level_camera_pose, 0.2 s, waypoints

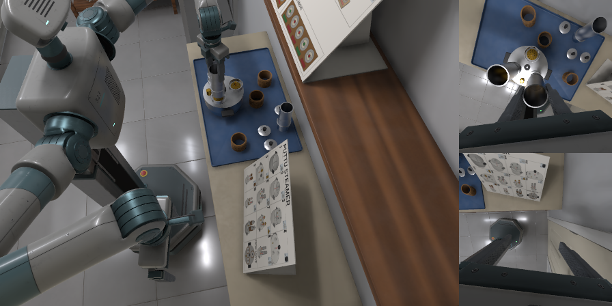R -163 735 141, 0 100 0, 1 0 -100, 128. L -87 935 851, 0 100 0, 66 0 -75, 55. Base. Camera 1209, -3 88 47, 100 4 0
R459684285500600500501500400128 L478734463500600500566500425055 B500500500

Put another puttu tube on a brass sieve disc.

L478736463500600500566500425043
